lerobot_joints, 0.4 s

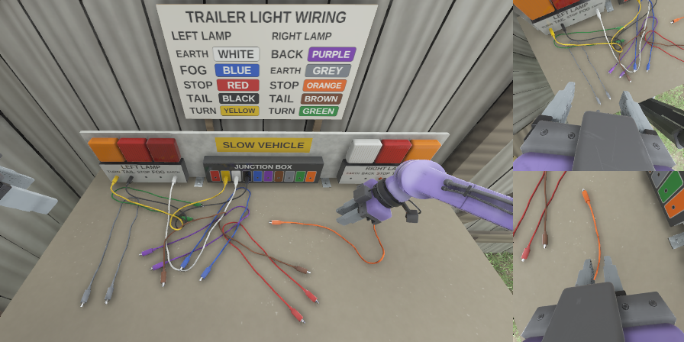R joints 110 74 60 114 -49 -65 -31, 469 -234 89, 11 49 -87, 98 -21 0, 21. L joints 152 102 67 122 -26 -135 45, 376 404 303, 32 -20 -93, -54 -84 0, 80. Torso joints 745. Base. Head 0 46. Camera 130 1 622, 69 1 -72, 1 -100 0
{"right_j1.pos": 109.9, "right_j2.pos": 73.9, "right_j3.pos": 59.6, "right_j4.pos": 114.1, "right_j5.pos": -49.4, "right_j6.pos": -65.0, "right_j7.pos": -31.0, "right_grip.pos": 22, "left_j1.pos": 151.7, "left_j2.pos": 102.1, "left_j3.pos": 67.2, "left_j4.pos": 121.7, "left_j5.pos": -25.7, "left_j6.pos": -134.5, "left_j7.pos": 44.6, "left_grip.pos": 85, "t1.pos": 745.0, "forward.pos": 0.0, "left.pos": 0.0, "turn_left.pos": 0.0, "pan.pos": 0.5, "tilt.pos": 46.4}

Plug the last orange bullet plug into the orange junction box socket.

{"right_j1.pos": 106.9, "right_j2.pos": 59.7, "right_j3.pos": 61.9, "right_j4.pos": 110.7, "right_j5.pos": -48.6, "right_j6.pos": -60.2, "right_j7.pos": -30.0, "right_grip.pos": 32, "left_j1.pos": 151.7, "left_j2.pos": 102.1, "left_j3.pos": 67.1, "left_j4.pos": 121.6, "left_j5.pos": -25.8, "left_j6.pos": -134.5, "left_j7.pos": 44.5, "left_grip.pos": 85, "t1.pos": 745.0, "forward.pos": 0.0, "left.pos": 0.0, "turn_left.pos": 0.0, "pan.pos": 0.5, "tilt.pos": 46.4}
